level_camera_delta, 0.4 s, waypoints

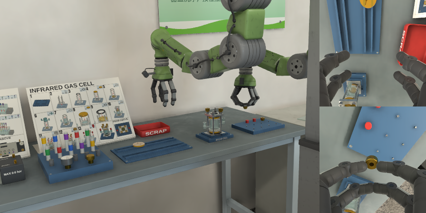R 367 358 1533, -8 99 -11, 83 0 -56, 12, tips 19 -15 132, 18 13 131, -18 6 130, -18 -6 130. L 1 288 1420, 0 100 0, -45 0 89, 74, tips 19 45 146, 18 -45 147, -18 -45 146, -18 45 146. Base. Camera 467, -1 21 98, 100 5 0

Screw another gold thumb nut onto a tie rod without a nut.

R450463471500404500488t500507496i500491495m500493496r500507496 L500500500499499499501t500500500i500500500m500500500r500501500 B500500500
